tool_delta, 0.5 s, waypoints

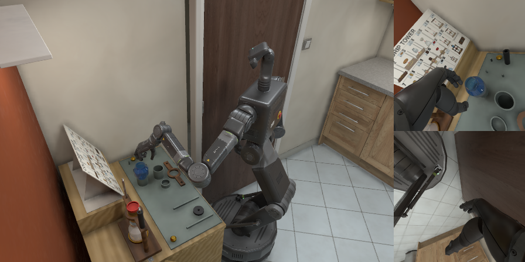R 362 1338 1554, 90 42 -8, -32 80 51, 96, tips 15 -12 123, 21 106 124, 4 106 125, -13 107 122, -28 104 102. L -270 1051 1181, 0 100 0, 100 0 -8, 45, tips 15 -17 124, 24 -76 126, 6 -77 126, -10 -40 66, -21 -39 59. Base. Camera 2055, 0 59 80, 100 0 0

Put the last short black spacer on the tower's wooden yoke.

R500500500500500500500 L675415567500499527499t500500500i500500500m500500500r500500500l500500500 B500500500
